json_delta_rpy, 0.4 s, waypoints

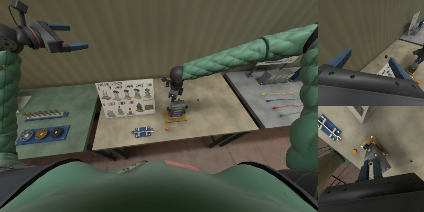R 577 -88 240, 0 0 -100, 93 -38 0, 12. L 636 373 598, 80 -52 -30, -60 -72 -34, 110. Base. Head 1 55. Camera 134 4 808, 57 1 -82, 2 -100 0

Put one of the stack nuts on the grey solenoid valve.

{"right": {"position": {"x": -17.7, "y": -5.3, "z": -0.3}, "rotation": {"roll": 0.0, "pitch": 0.1, "yaw": 5.1}, "grip": 0.00}, "left": {"position": {"x": 0.7, "y": 0.4, "z": -0.1}, "rotation": {"roll": -0.1, "pitch": 0.0, "yaw": 0.0}}, "base": {"forward": 0.0, "left": 0.2, "turn_left": 0.0}}
